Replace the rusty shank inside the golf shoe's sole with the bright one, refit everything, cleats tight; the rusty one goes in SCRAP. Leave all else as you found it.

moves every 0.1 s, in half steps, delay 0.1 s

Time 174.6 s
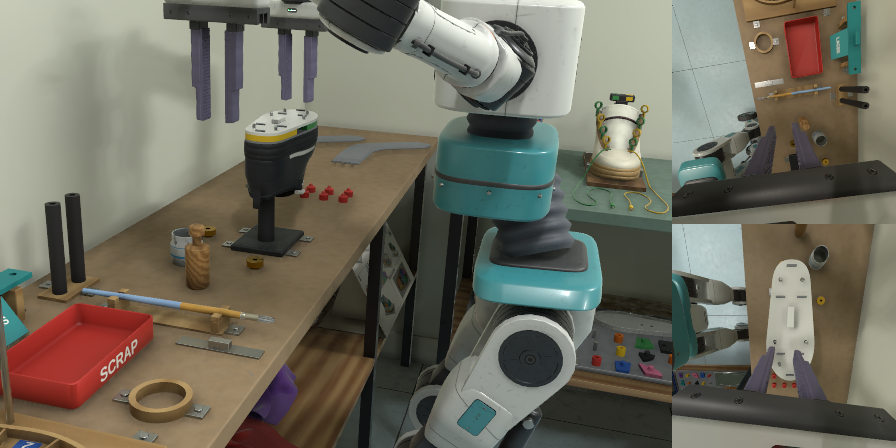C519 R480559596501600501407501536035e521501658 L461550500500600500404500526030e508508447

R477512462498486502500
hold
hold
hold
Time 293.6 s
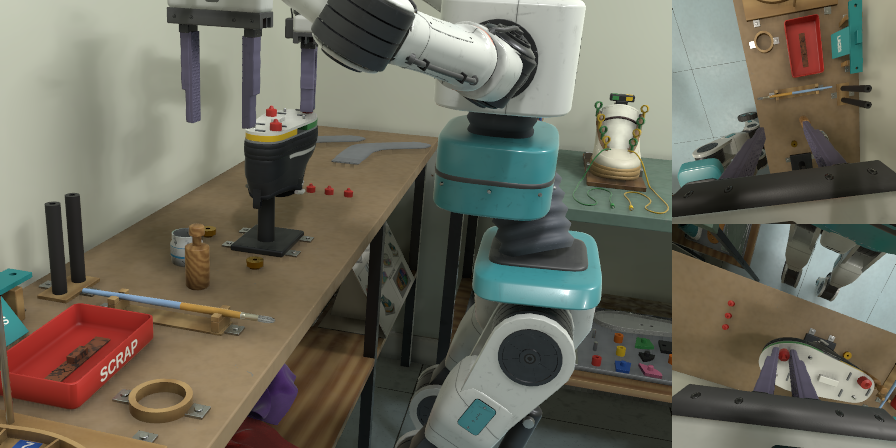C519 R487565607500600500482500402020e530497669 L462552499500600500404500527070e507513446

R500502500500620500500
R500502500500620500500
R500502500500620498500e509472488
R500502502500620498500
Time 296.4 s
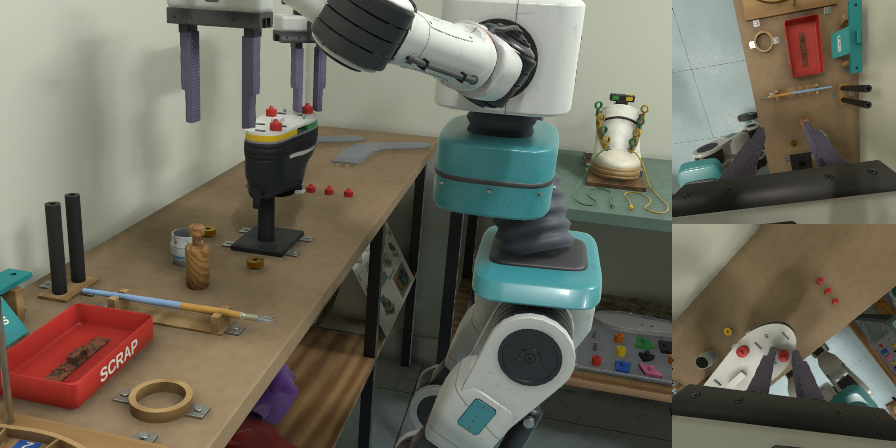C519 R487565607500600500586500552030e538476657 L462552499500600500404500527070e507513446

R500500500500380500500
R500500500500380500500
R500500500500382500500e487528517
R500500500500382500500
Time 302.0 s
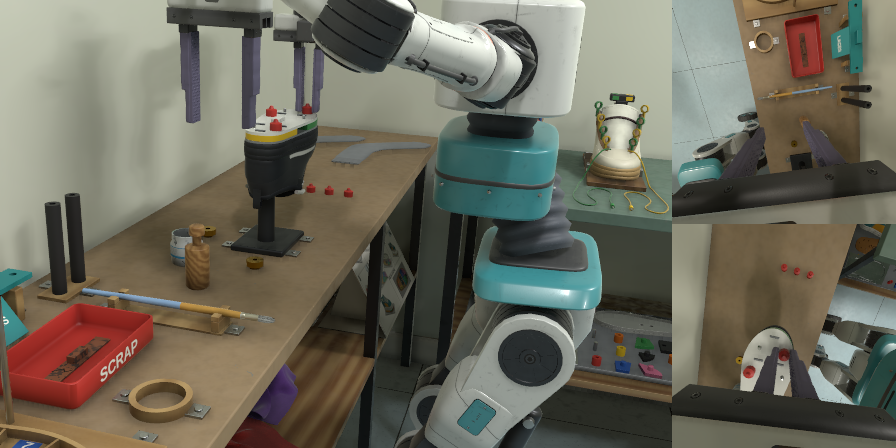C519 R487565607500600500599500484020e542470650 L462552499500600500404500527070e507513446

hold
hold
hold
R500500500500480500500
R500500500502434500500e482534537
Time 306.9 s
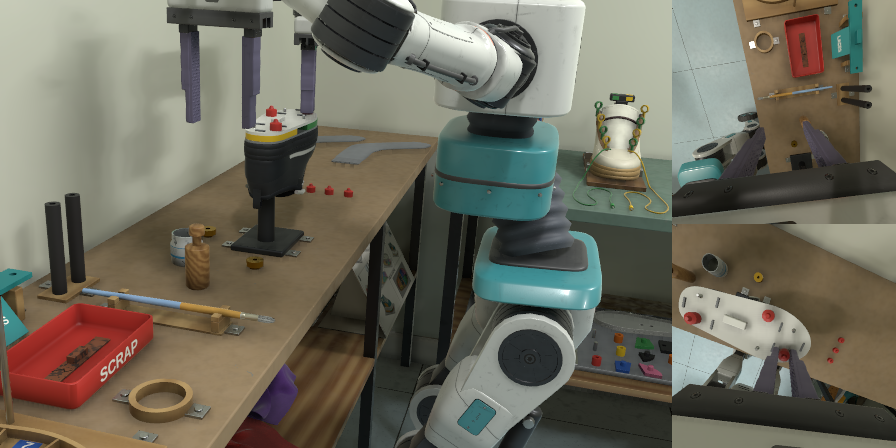C519 R487565607500600500514500599020e535483662 L462552499500600500404500527070e507513446

R498500502502618500500e516464472
R498500502502618500500
R498500502502620500500
R498500502502620500500
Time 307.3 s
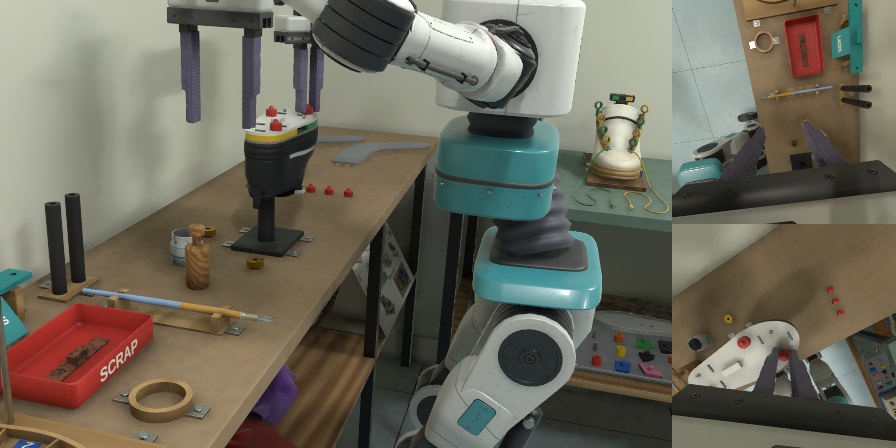C519 R487565607500600499586500551020e539476657 L462552499500600500404500527070e507513446

R498500502502600500510
R498500502502554500500
R498500502502516500500
hold
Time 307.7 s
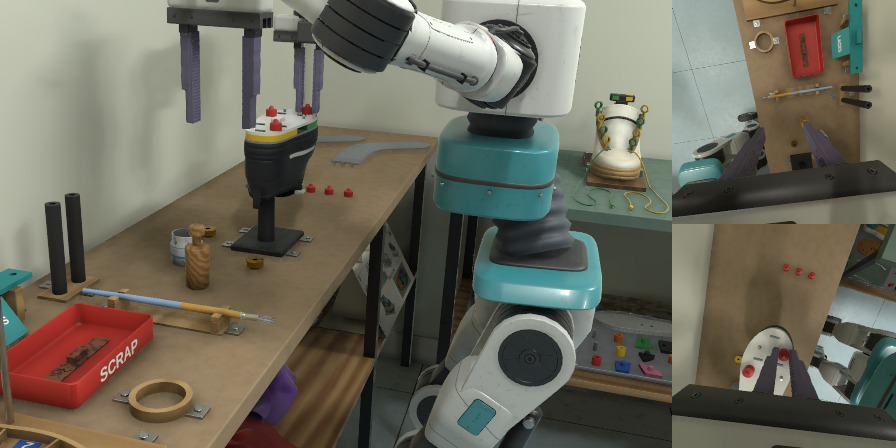C519 R487566607500600499599500485020e541471651 L462552499500600500404500527070e507513446

hold
hold
R502500500500480500500
R500500500500434500500
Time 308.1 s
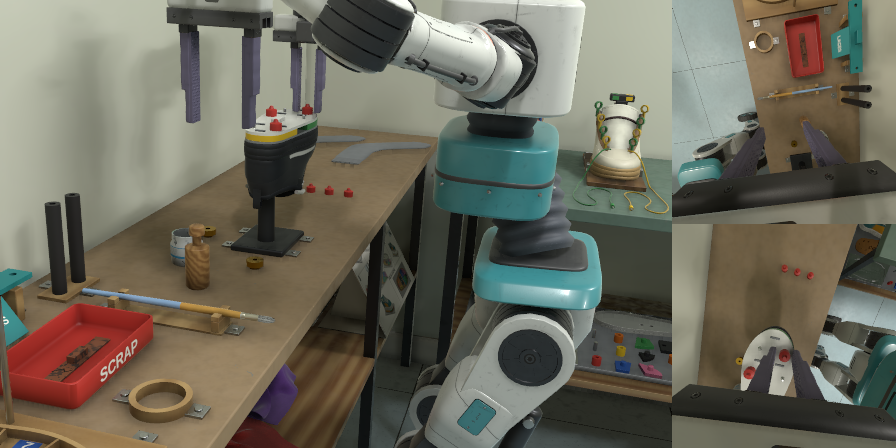C519 R486565607500600500599500484030e541471651 L462552499500600500404500527070e507513446

R500500500500398500500e486526528
R500500500500384500500
R500500500500380500500
R500502500500380500500
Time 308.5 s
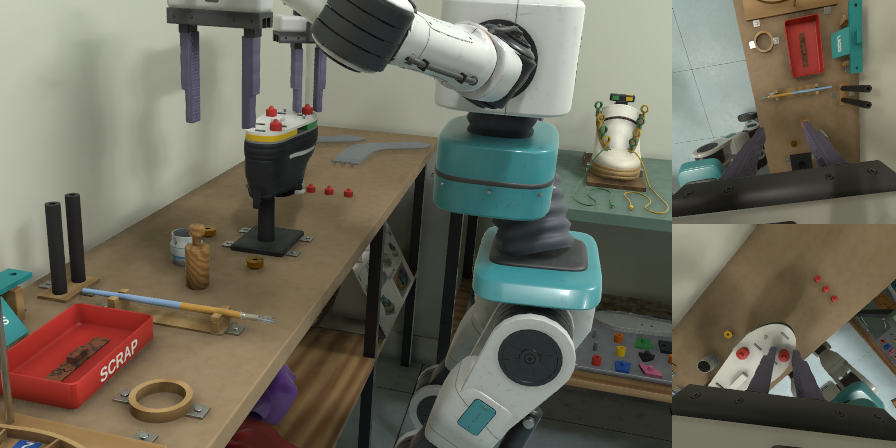C519 R487565607500600500588500548030e539476656 L462552499500600500404500527070e507513446

R500500500500382500500
R500500500500382500500e488530519
R500500500500380500500
R500500500500380500500
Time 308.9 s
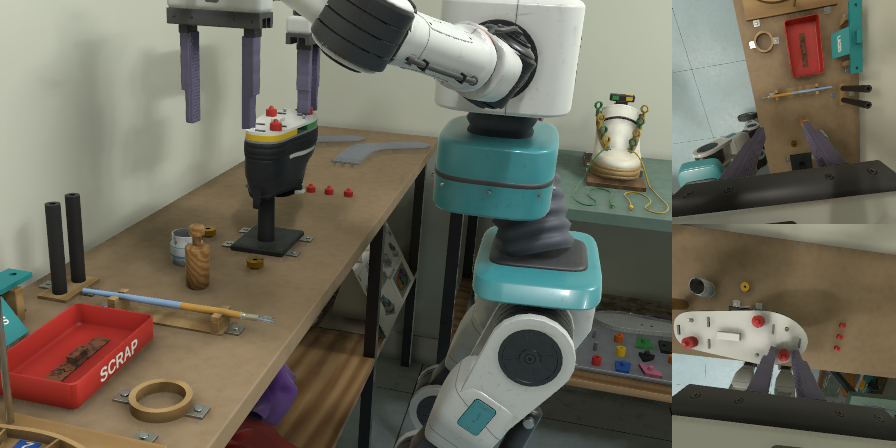C519 R487566607500600500518500598030e535483662 L462552499500600500404500527070e507513446

R500500500500382500500e487528515
R500500500500382500500
R500500500500380500500
R500502500500380500500e490526510
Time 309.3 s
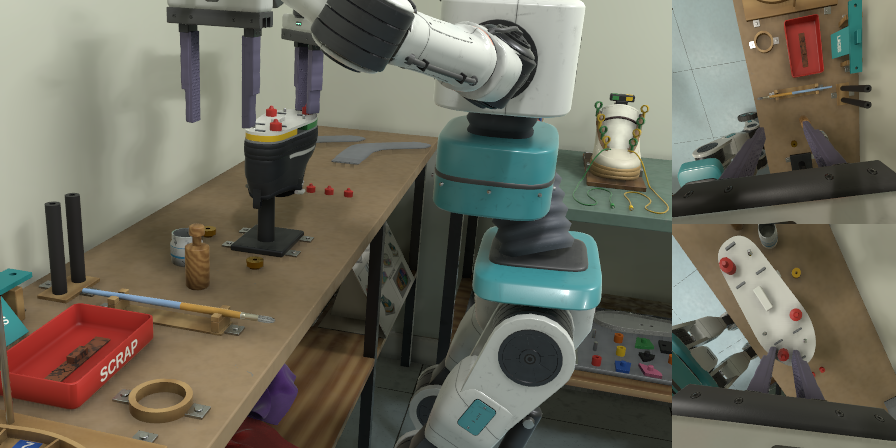C519 R486565607500600500434500575030e532490666 L462552499500600500404500527070e507513446

R502502500500380498500
R502500500500382498500
R500500498500382500500e491524506
R498500500500380500500
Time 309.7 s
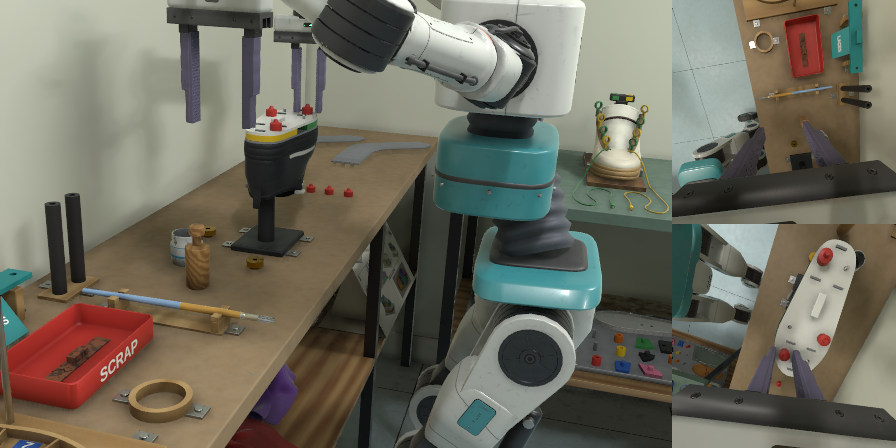C519 R487565607500600500400500495030e530496668 L462552499500600500404500527070e507513446

R500500500500380500500
R500500500500382500500e493520506
R500500500500382500500
R500500498500380500500
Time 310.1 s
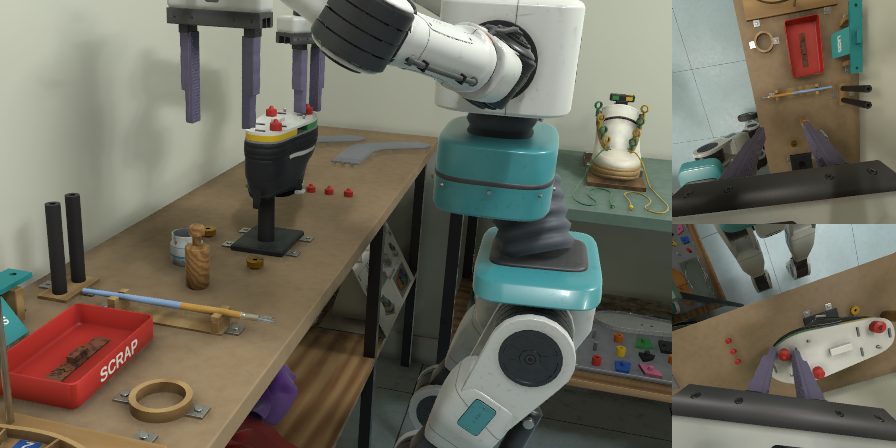C519 R486565607500600500442500419030e528501669 L462552499500600500404500527070e507513446

R500500500500398500500e494516501
R500500500500446500500
R500500500500484500500
hold
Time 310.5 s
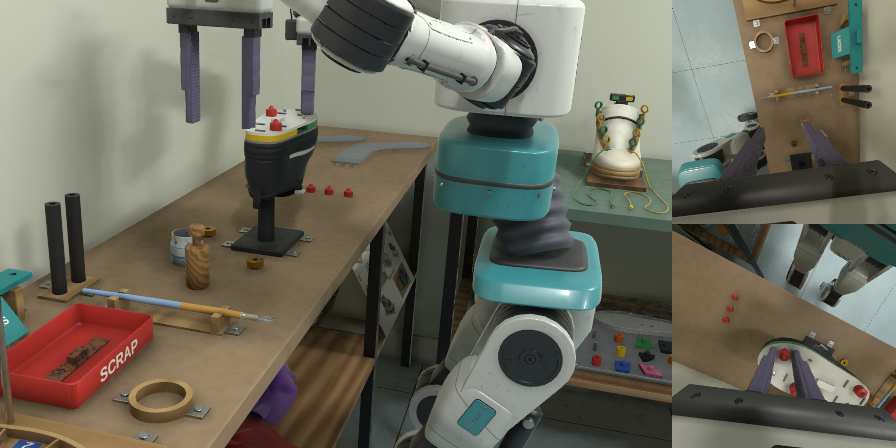C519 R486565607500600500506500400030e527505670 L462552499500600500404500527070e507513446

hold
R500500500500500500470
hold
hold
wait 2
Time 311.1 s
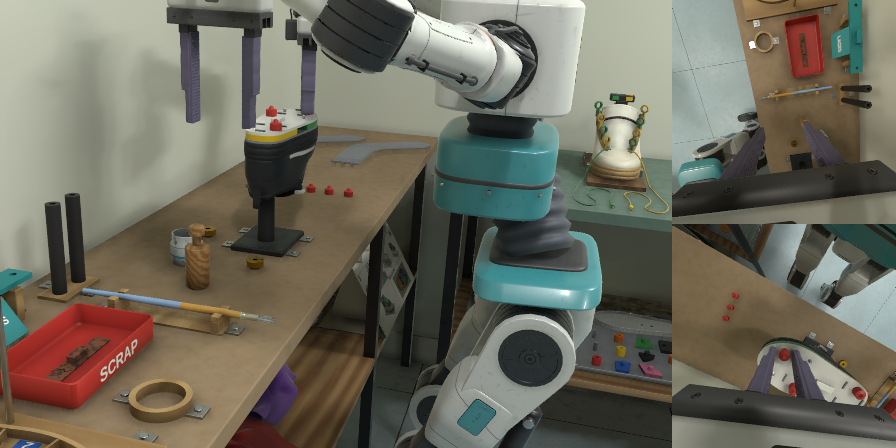C519 R486565607500600500507500400026e527505670 L462552499500600500404500527070e507513446

hold
R500500500500520500500
R500500500500566500500
R500500500502602500500
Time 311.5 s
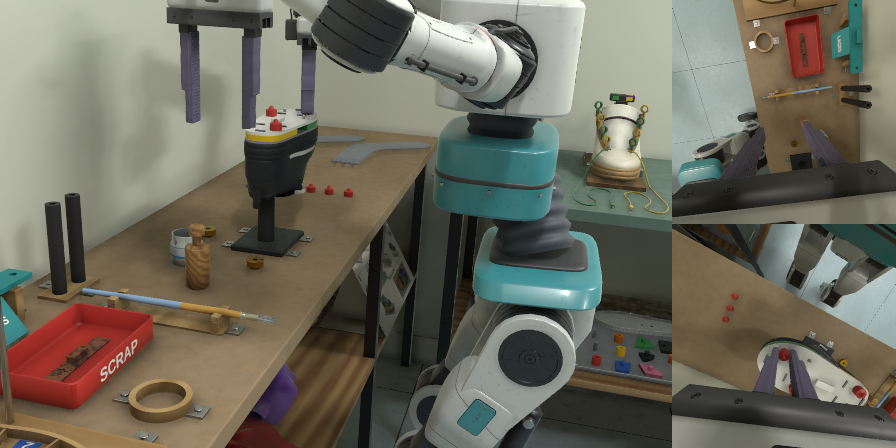C519 R486565607500600500502500400020e527505670 L462552499500600500404500527070e507513446

R500500500502616500500e507474494
R500500500500620500500
R500500500500620500500
R500500500500620500500e509474494
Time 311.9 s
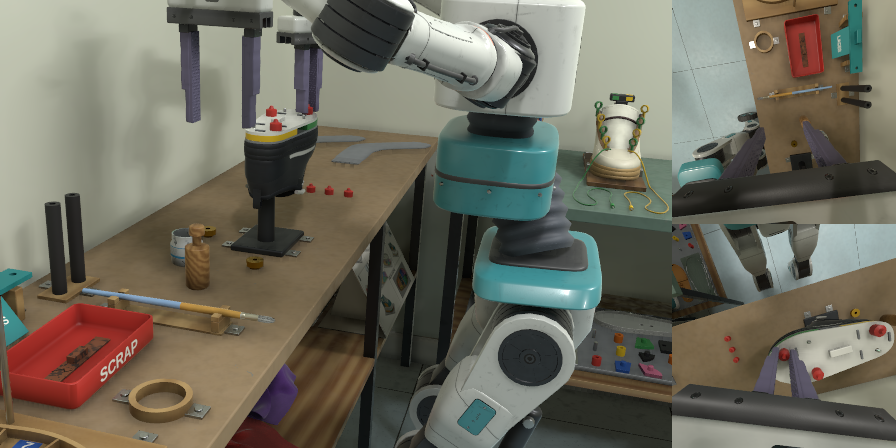C519 R486565607500600500428500431020e529500669 L462552499500600500404500527070e507513446

R500500500500620500500
R500500500500618500500
R500500500500618500500e510472490
R500500500500620500500
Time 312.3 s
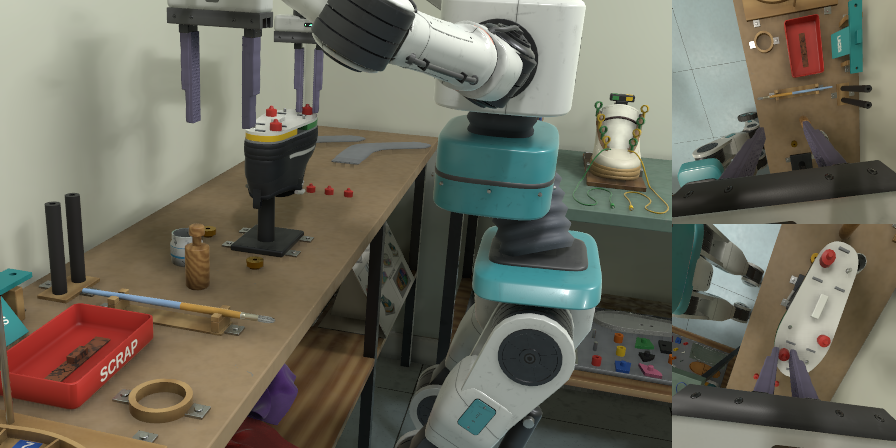C519 R487566607500600500401500513020e530495668 L462552499500600500404500527070e507513446

R500500500500620500500
R500500500500620500500e511470485
R498500500500620500500
R498500500500620500500
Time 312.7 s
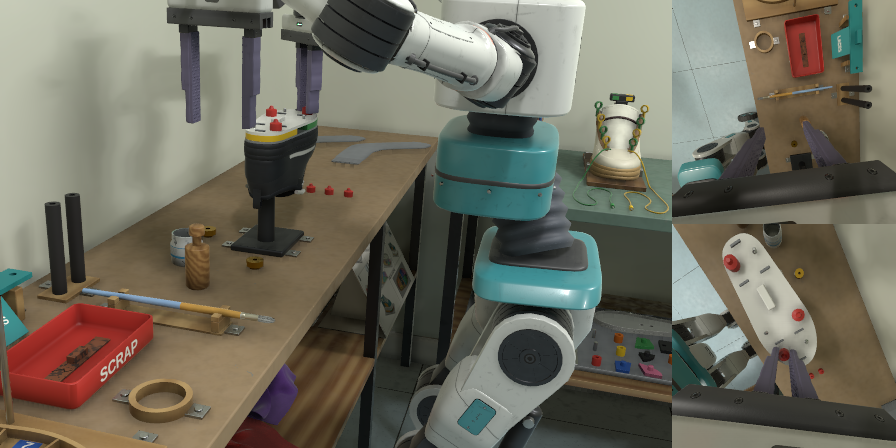C519 R487566607500600500449500586020e533489665 L462552499500600500404500527070e507513446

R498500500500618500500e514468478
R498500500500618500500
R498500502502620500500
R500500502502622500500
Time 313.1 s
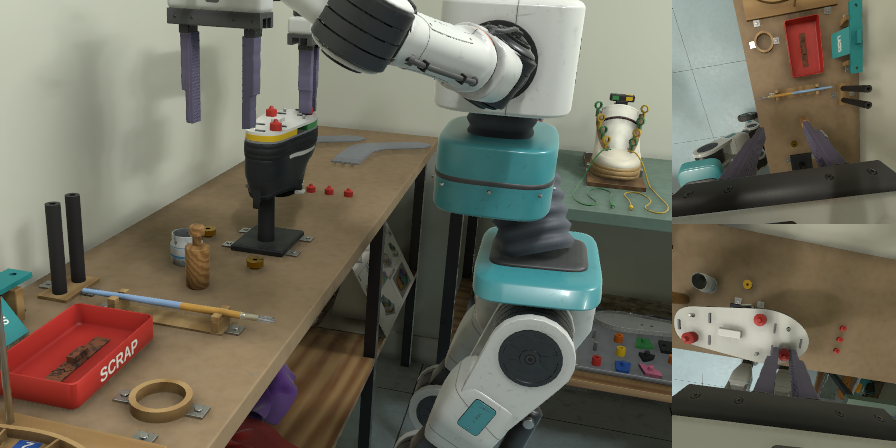C519 R487566607500600500534500594020e536482661 L462552499500600500404500527070e507513446

R500500500500624500500e516462470
R500500500500622500500
R500500500502620500500
R500500500500604500500
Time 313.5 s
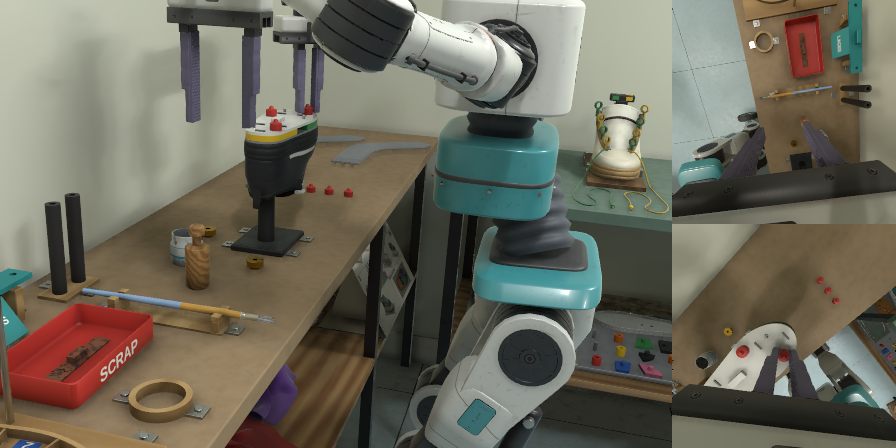C519 R487566607500600500595500532020e539475655 L462551500500600500404500527070e507513446

R498500500500558500500
R498500500500518500500
hold
hold
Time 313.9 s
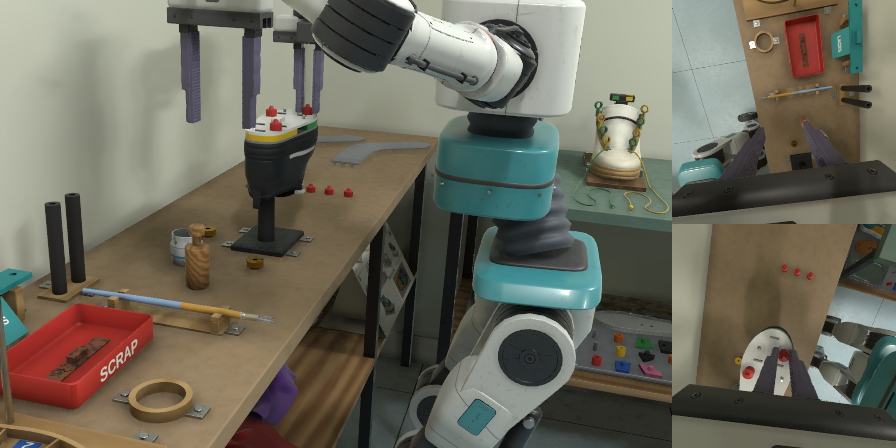C519 R487566607500600500599500485020e541471651 L462552499500600500404500527070e507513446

R498500500500500500510
hold
hold
hold
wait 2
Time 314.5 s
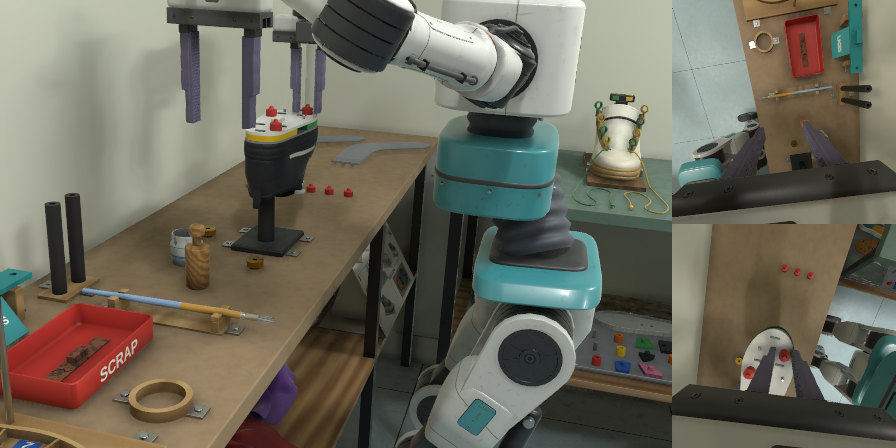C519 R486566607500600500599500484030e541471651 L462552499500600500404500527070e507513446

R502490500
R502468500
R504454507500492500500
R515462529500472500500e520510545
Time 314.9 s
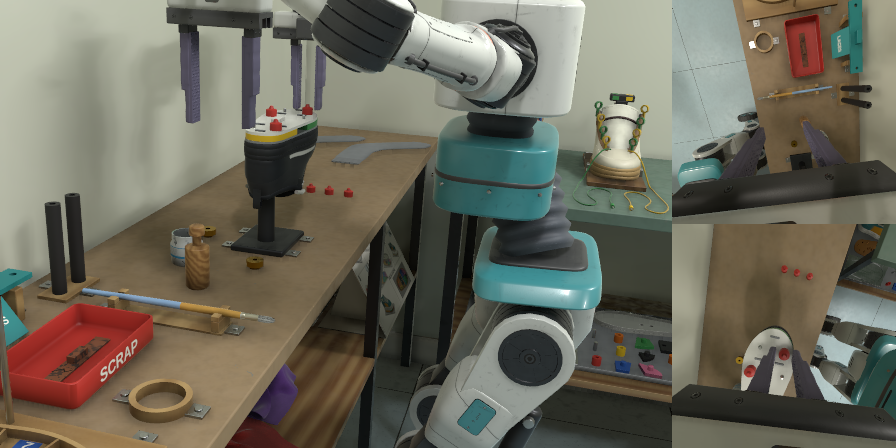C519 R487563607500600500599500484030e542470651 L462552499500600500404500527070e507513446

R527476557500452500500e529524575
R541488589500434500500e548532594
R551494607500422500500e566540600
R554504613500416500500e570558601
